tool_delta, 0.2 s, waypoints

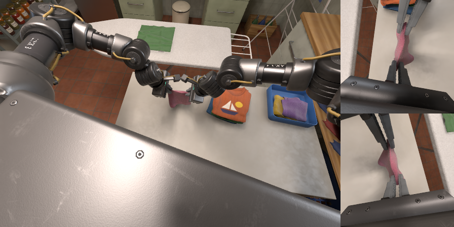R 89 601 404, -30 86 41, 19 -37 91, 9. L -4 601 420, 36 89 28, -20 37 -91, 7. Base. Camera 1529, 0 90 44, 100 0 0

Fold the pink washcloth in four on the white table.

R500500500500500500497 L500500500500500500498 B500500500
